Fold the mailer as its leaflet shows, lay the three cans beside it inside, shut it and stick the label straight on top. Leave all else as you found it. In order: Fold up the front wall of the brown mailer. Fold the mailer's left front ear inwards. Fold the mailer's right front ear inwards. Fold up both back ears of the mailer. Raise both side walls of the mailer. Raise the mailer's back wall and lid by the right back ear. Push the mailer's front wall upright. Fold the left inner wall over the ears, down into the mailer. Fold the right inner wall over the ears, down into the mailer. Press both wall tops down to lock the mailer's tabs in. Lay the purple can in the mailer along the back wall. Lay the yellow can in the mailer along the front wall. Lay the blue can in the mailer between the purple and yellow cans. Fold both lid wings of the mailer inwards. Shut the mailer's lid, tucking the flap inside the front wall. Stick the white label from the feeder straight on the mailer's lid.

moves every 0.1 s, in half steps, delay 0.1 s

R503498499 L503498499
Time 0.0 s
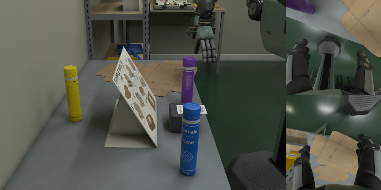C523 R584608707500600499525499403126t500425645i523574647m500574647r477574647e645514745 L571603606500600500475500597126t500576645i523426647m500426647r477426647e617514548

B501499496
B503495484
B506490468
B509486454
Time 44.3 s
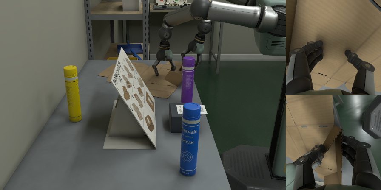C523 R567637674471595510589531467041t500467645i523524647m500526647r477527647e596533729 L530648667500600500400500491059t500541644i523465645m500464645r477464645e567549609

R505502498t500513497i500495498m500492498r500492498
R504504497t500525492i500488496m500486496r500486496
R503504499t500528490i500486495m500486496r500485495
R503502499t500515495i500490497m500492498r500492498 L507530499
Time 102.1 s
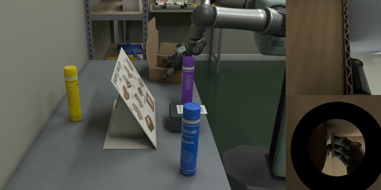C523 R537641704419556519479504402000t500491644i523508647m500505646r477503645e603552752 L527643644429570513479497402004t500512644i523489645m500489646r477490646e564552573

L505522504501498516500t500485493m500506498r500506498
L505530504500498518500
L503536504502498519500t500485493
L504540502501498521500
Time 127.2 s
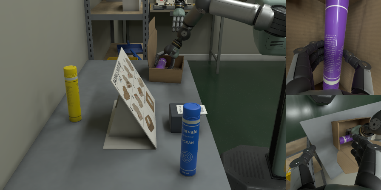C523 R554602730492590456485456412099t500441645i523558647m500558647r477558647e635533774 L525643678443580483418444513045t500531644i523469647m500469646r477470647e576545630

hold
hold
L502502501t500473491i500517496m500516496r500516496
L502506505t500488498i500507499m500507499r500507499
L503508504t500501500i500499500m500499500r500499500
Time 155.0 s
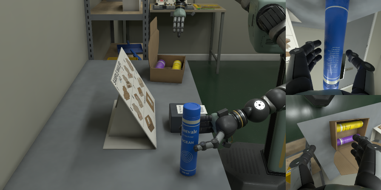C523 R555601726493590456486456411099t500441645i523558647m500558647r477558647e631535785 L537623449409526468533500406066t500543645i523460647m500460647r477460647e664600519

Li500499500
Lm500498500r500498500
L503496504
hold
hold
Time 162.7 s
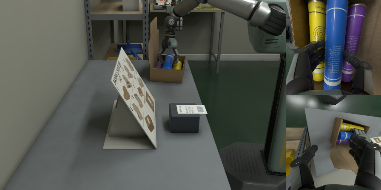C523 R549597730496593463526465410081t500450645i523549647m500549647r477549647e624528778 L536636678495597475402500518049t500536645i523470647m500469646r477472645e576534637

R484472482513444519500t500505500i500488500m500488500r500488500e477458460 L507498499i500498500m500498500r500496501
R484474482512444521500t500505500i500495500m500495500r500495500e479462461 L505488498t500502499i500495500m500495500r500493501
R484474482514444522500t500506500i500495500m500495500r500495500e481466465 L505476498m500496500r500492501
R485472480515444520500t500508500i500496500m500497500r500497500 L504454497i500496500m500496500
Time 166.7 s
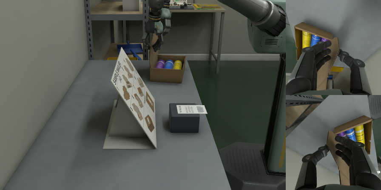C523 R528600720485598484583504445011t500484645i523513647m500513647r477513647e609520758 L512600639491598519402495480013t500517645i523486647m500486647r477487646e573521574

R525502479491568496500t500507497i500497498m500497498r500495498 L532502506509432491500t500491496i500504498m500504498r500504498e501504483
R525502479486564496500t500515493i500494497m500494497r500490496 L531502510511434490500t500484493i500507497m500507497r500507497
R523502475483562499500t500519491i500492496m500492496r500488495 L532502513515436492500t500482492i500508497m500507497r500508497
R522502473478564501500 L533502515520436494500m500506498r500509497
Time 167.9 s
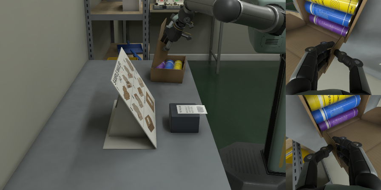C523 R541604705441575470480450416000t500491642i523506644m500508645r477509646e628542785 L530605648456575549487549414000t500510643i523494645m500492645r477490646e581543541

R535532492488496543500t500504499m500495498 L534530494528502535500t500502501i500499500m500500499
R534536494496490542500t500503499r500494497e572568539 L532532493522508537500t500503501i500498501r500502499
R531540495501490540500m500495498e566568529 L530536492515510538500i500497501m500499500r500501499
R530540497504488537500t500502500r500495498 L527536490509510537500m500501500r500502499
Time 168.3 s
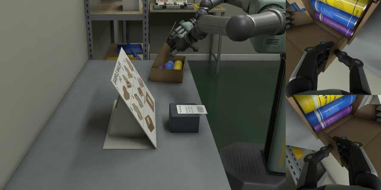C523 R547610703422552464500442418000t500491642i523507645m500508645r477509646e643557794 L537611647441552562470557424003t500512644i523492646m500491645r477489646e592559527

R526540501511486534500i500495498 L523534489503514535500i500499500m500502499r500503499
R520536505515482529500t500503500m500494498 L517530488499518535500t500498500i500501500m500500501r500504499
R517534506518480526500 L513530486494520532500t500497499m500501500r500504498
R511526505515482520500 L508522488493516523500e515510492
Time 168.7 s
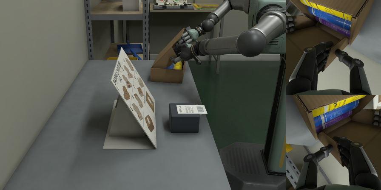C523 R552616704417538459521452414000t500491642i523507645m500508645r477510647e653567796 L541618645438538569448546428004t500512644i523492646m500491646r477489647e600569522

R504516502508490511500t500501500 L504510495i500501500r500505498e503500499
R500508500 L502502501501502503500t500498500e499504502
Rt500500501 Lt500499500r500506498e499506502
Rm500494498
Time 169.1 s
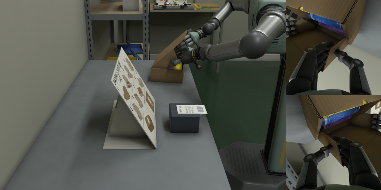C523 R553618704417535457526456414000t500490642i523507645m500508645r477510647e654568796 L541619644439536571444543429003t500512644i523492646m500491646r477489647e601569521

Rr500495498 Lm500501500r500504499
Rm500495498 Lt500500501i500499500r500503499
Ri500496498 Lm500501500
Rt500500501i500497498r500496498 L500498500t500501501m500499500
Rm500496498 Li500499500r500503499
Ri500497499 L500498500r500502499
Lt500501500
Ri500497499 Li500499500
Rr500497499 Lr500501499
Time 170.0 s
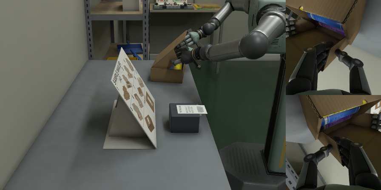C523 R553618704417535457526456414001t500490643i523507645m500509646r477510647e654568796 L541619644439536571444543429005t500513644i523491646m500490646r477488647e601569521

L500496500r500501500
Rt500499501i500498499 Lr500499500
L502496501m500499500
Rm500496498 L504494500499502502500t500501500i500499500m500498500r500499500
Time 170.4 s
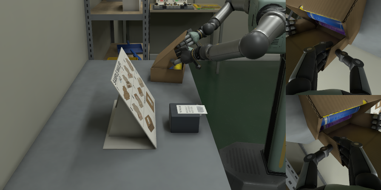C523 R553617704417535457526456414001t500490643i523507645m500509646r477510647e654568796 L541618644439536571444543429006t500514644i523490646m500490646r477487647e601569521

L518484495495510502500t500501500i500498500r500499500
L532474489489516504500t500503500i500496500m500496500r500497500
L540468486485520504500t500507500i500492501m500493501r500493500
L537468478486520502500t500510500i500489501m500490501r500490500
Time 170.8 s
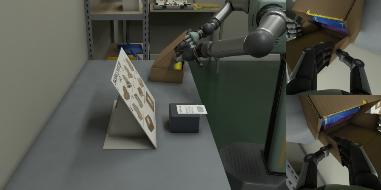C523 R553618704417535457526456414001t500490643i523507645m500509645r477510647e654568796 L547614642445539574436537433013t500517645i523487646m500486646r477484647e607565517

L515480454491514500500t500512500i500487500m500488500r500489499
L492492432495508497500t500512500i500487500m500487500r500489500
L471496431493510488500t500512500i500487500m500487500r500488500
L456492444490516475500t500512500i500487500m500487500r500488500
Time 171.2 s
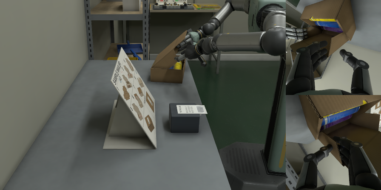C523 R553618704417535457526456414001t500490643i523507645m500509645r477510647e654568796 L547611632451544576431534436037t500528645i523474646m500474647r477473647e618563513

L448490464484520464500t500513500i500487500m500488500r500488500
L447488486482522458500t500513500i500488500m500488500r500488500
L447486495480524457500t500513500i500488500m500488500r500488500e396456552
L446486497478524457500t500513500i500488500m500488500r500488500e386448572
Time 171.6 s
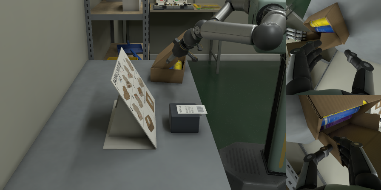C523 R553618704417535457526456414001t500489643i523507645m500509645r477510647e654568796 L535609625482564575433548443068t500544645i523458647m500458647r477458647e604557519

L446486497480524457500t500513500i500488500m500488500r500488500
L449488500481524456500t500513500i500488500m500488500r500488500
L451492506481522460500t500513500i500488500m500488500r500488500
L453494511482522463500t500514500i500488500m500488500r500488500
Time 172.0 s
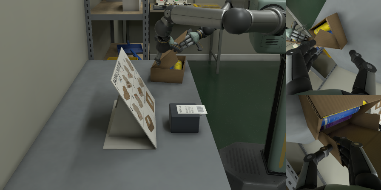C523 R553618704417535457526456414001t500489643i523507645m500509645r477510647e654568796 L525607624517574565441561447097t500558645i523443647m500443647r477443647e581546540

L457498526486520469500
L456504552488516474500e424454690
L460512572489510481500t500502500e447476674
L471516586493506492500e466506632
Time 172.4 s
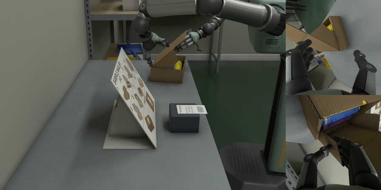C523 R553618704417535457526456414002t500489643i523507645m500509645r477510647e654568796 L516607634539573556448568448114t500567645i523435647m500435647r477435647e566537576

L479522592
L481524593
L485524592
L493524585
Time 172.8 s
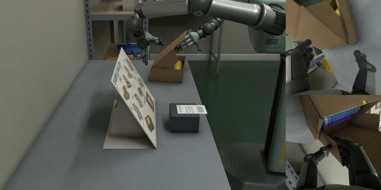C523 R553618704417535457526456414002t500489643i523507645m500509645r477510647e654568796 L511612654541574554448567447115t500568645i523435647m500435647r477435647e562543596

L503524572
L513524557
L523524546
L528524540
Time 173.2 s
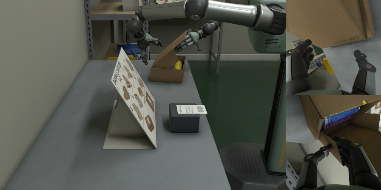C523 R553618704417535457526456414002t500489643i523507645m500509645r477511647e654568796 L513618668540574554448567447115t500568645i523435647m500435647r477435647e561548603

L529522538
L527522537
L525518532
hold
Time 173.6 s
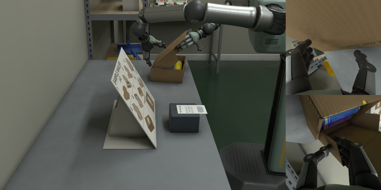C523 R553618704417535457526456414002t500489643i523507645m500509645r477511647e654568796 L519623676540574554448567447115t500568645i523435647m500435647r477435647e561551603

L504500500
hold
hold
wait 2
L504500495
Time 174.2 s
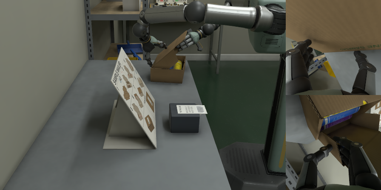C523 R553618704417535457526456414002t500489643i523507645m500509645r477511647e654568796 L519623677540574554448567447115t500568645i523435647m500435647r477435647e561552603

hold
hold
L504498497
hold
hold
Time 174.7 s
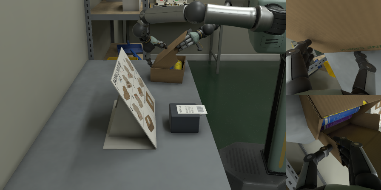C523 R553618704417535457526456414002t500489643i523507645m500509645r477511647e654568796 L519623676540574554448567447115t500568645i523435647m500435647r477435647e561552602

R499502497i500499500m500499499r500499499
R499500497i500501500m500501500r500501500
Rt500499500
R499498497t500498500i500501500m500501500r500501500
R516484499506490501500i500501500m500501500r500501500
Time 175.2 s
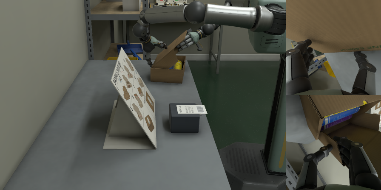C523 R553618704417536457526456414004t500489643i523508645m500510646r477512647e654568796 L519623676540574554448567447115t500568645i523435647m500435647r477435647e561552602

R536470504514478498500t500496500i500503500m500502500r500502500
R547466518515476496500t500493500i500507500m500505500r500506499
R544468534512480497500t500493501i500508501m500506501 L505498498
R535474556515480496500t500495501
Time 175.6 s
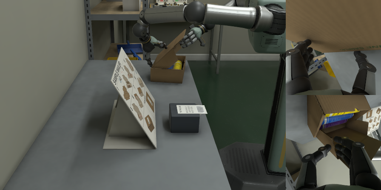C523 R561612708425541449539464415014t500483644i523513645m500514646r477516647e669563798 L519623676540574555448567447115t500568645i523435647m500435647r477435647e561552602

R527478575520480494500t500498501i500504501m500504501r500502500
R524472551533468487500
R525462512550454479500i500502501
R525454490560446475500
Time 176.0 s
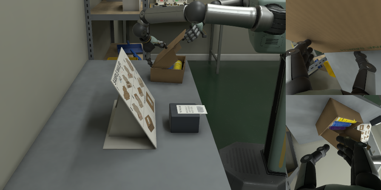C523 R568606719442560445557481420019t500481645i523517646m500518647r477518646e673560798 L519623676540574555448567447115t500568645i523435647m500435647r477435647e561552602

R526450483560444475500e368424489
R526450482560444475500
R527450480562444476500e358386450 Li500501500
R530454474560444475500e374362425
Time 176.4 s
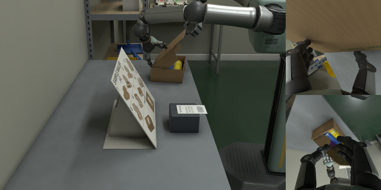C523 R574597716476589462584500446019t500481645i523518647m500518647r477518646e646541793 L519623676540574555448567447115t500568645i523434646m500435647r477435647e561552602

R529454472560444475500e396334393 Li500501500
R519460449554452479500e411332365
R507468419545462484500e425350345
R491484396527478490500e441388348
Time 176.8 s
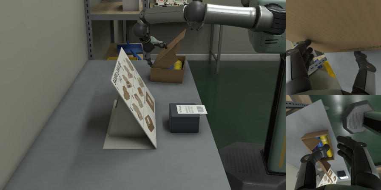C523 R578590706498600496598501479019t500481645i523518647m500518647r477518646e628508766 L519623676540574555448567447115t500568645i523434646m500435647r477435647e561552602

R480494384511492496500e445440377
R476500378e439476396 Li500502501
R474504377e438494402
R478502392e450500414
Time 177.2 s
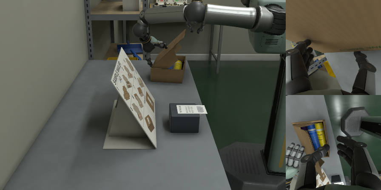C523 R573590681501600501598500482019t500481645i523518647m500518647r477518646e616499741 L519623676540573555448567447115t500568645i523434646m500435647r477435647e561552602

R483502406e460504426
R492500443e477504456
R499498479
hold
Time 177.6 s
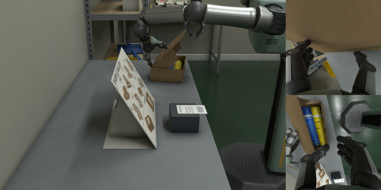C523 R571590667500600501598500482019t500481645i523518647m500518647r477518646e610499730 L519623676540573555448567447115t500568645i523434647m500435647r477435647e561552602

hold
Li500502500
hold
hold
R504496500
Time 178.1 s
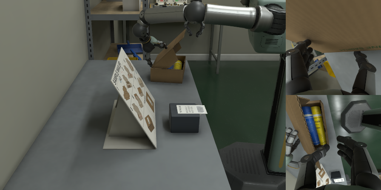C523 R571590667500600500598500482019t500481645i523518647m500518647r477518646e610499730 L519623676540573555448568447115t500568645i523434646m500435647r477435647e561552602

hold
R502498501
Li500502501
hold
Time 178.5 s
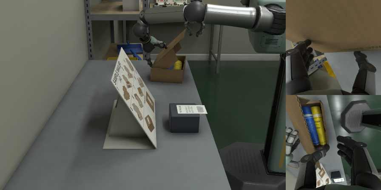C523 R571590667500600500598500482019t500481645i523518647m500518647r477518646e610499730 L519623676540573555448567447115t500568645i523434646m500435647r477435647e561552602

R497504501
R482518500 L505498503
R478528499 L505500504
R497530496 L504500506
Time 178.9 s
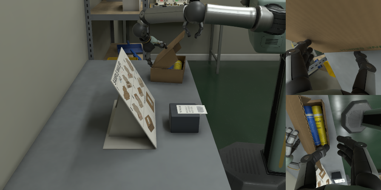C523 R568593667501600500598499482018t500482644i523518647m500518647r477518646e608501729 L519623676540573555448568447115t500568645i523435647m500435647r477435647e561552602

R516532499499500502500 L505500504
R521542499t500496501
R516552499t500495502 L504500502t500498500i500499500
R509560500t500493502
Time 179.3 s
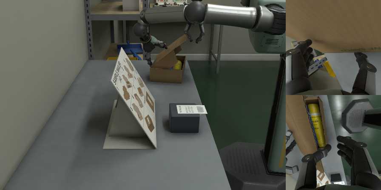C523 R572601666499600500598501483013t500487643i523518647m500518647r477518646e605505730 L519623677540574555447567448117t500570645i523436647m500435647r477435647e561552603

R498564504t500490503e474530494 Lt500496500
R487568505t500487504 Lt500494501
R475566506t500484505 Lt500491502
R471560506t500483504 Lt500490503
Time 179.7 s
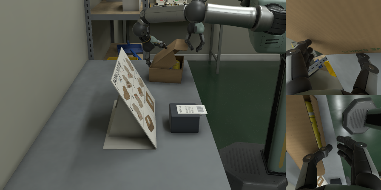C523 R570614667499600500598501483015t500485644i523518647m500518647r477518646e600511729 L518623677539574554446566448119t500572643i523434647m500435647r477435647e561551603

R469552505t500485503 Lt500490503
R475550506t500488502 Lt500490503i500502500
R485542504
R494522504t500496500 Lt500491503i500501500
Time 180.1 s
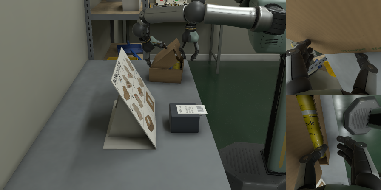C523 R565625667500600500598500482027t500473647i523518647m500518647r477518646e595518728 L519623677539574554447567447116t500569644i523435647m500435647r477435647e561551602

Rt500499500 Lt500490503
Rt500502499
Rt500503499
R502506501t500505499 L513500502500504504500
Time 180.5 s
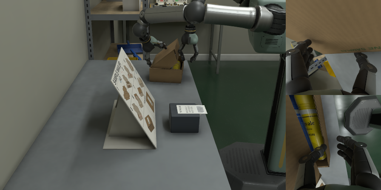C523 R565626668499600500598501482026t500474646i523518647m500518647r477518646e595518728 L519623677539574554447566447115t500568645i523435647m500435647r477435647e561551602

R505522498t500505499 L523506498498514519500
R511534496t500505499 L529510496497522530500t500491502
R511538496 L527510495497520530500t500492502
R507532499t500502500e489518490 L522510495494514526500
